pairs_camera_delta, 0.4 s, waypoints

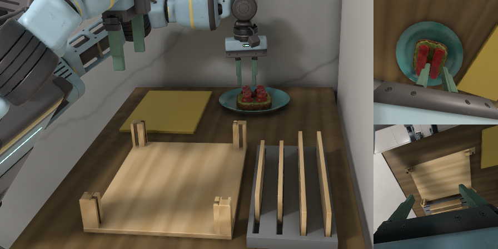R -107 -131 998, 6 92 39, 22 -40 89, 110. L 169 -124 1498, 7 92 39, -100 4 9, 29. Base. Camera 557, -6 -92 -39

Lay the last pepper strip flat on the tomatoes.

R: position x=+0 y=+0 z=+0 | L: position x=+0 y=-56 z=-50 rotation rx=+0.0 ry=+0.1 rz=-0.1 grip=+62 | base forward=+0 left=+0 turn_left=+0.0
